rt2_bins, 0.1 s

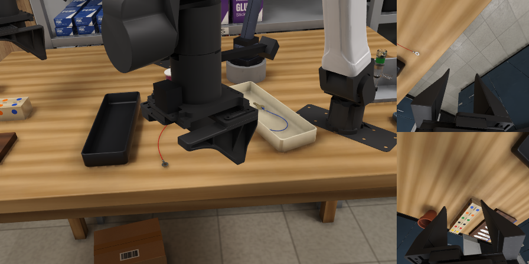R 397 -295 122, 6 0 -100, -1 100 0, 75. L 378 283 110, 5 1 -100, 14 99 2, 56. Camera 670 562 393, -56 -63 -54, -72 69 -6

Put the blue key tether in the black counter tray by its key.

0 128 128 128 128 128 128 0 113 117 130 129 126 104 92
